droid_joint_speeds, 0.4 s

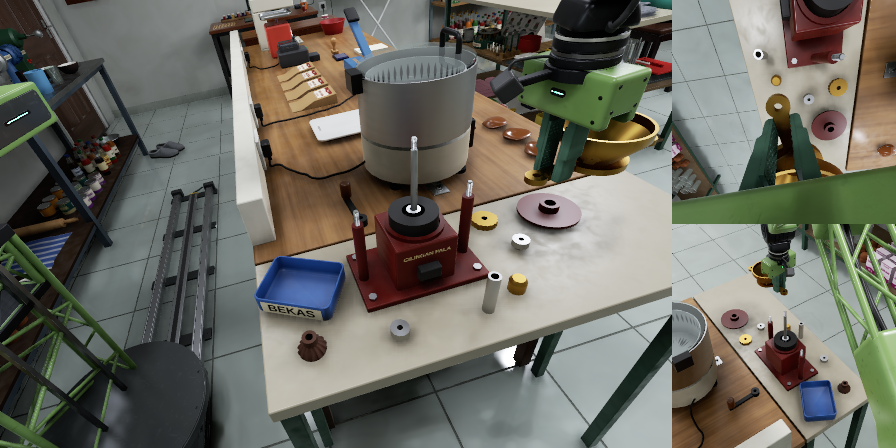R joints 5 60 76 0 43 -26, 1028 -88 190, 0 0 -100, -35 94 0, 17. Torso joints 875. Base. Camera 788 -480 461, -8 78 -62, 99 0 -13

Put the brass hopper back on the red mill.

[-0.01, -0.35, 0.60, -0.01, -0.26, 0.12, 0.92, 0.000, 0.000, 0.000, 0.000]
